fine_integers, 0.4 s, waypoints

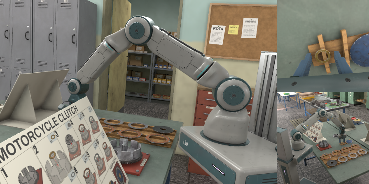R 549 -333 27, 0 0 -100, 76 -64 0, 50. Base. Camera 604 668 415, -30 -94 -17, -95 29 8
54927,-33300,2748,28482,13250,45,5048,0,0,0

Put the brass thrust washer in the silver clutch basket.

54930,-33298,2737,28429,13225,60,2,-1,0,-6
